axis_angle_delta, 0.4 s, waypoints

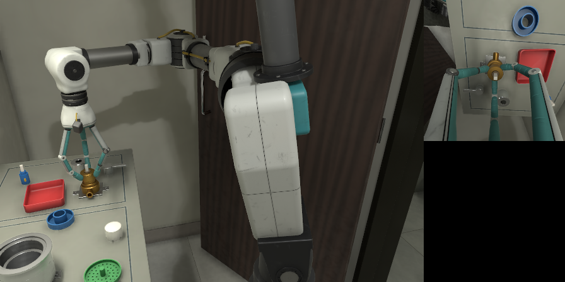R 518 -245 62, 0 0 -100, 100 -7 0, 32, tips 0 -20 199, 22 11 200, -20 12 199. Base. Camera 88 512 548, 10 -89 -44, -99 -12 0

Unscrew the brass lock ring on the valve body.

position: 0.1 -0.2 0.3; rotation: 0.00 0.00 1.00 38.7; gripper: 1.7; thumb: 0.0 1.5 -0.5; index: -2.3 -1.0 -0.8; middle: 2.2 -1.0 -0.8
base: 0.0 0.0 0.0
